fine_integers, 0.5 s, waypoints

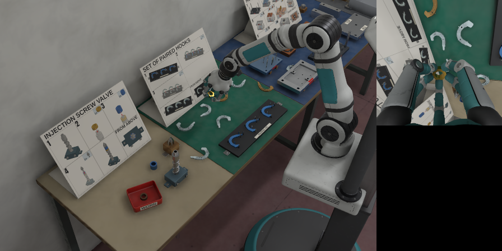R 607 -81 176, 40 -7 -92, -13 98 -13, 24, tips 0 -20 146, 20 -7 146, 12 17 146, -12 16 146, -20 -6 145. Base. Camera -34 1264 1512, 34 -61 -72, -87 -49 0
60675,-8100,17621,-2146,27280,-1397,2444,0,-2009,14601,1959,-656,14588,1183,1650,14581,-1220,1619,14598,-1962,-631,14538,0,0,0

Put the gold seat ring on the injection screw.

59652,4539,19759,-6539,26677,-841,962,0,-1270,14253,869,-272,13993,720,812,14136,-572,671,14057,-1225,-327,14187,0,6,2
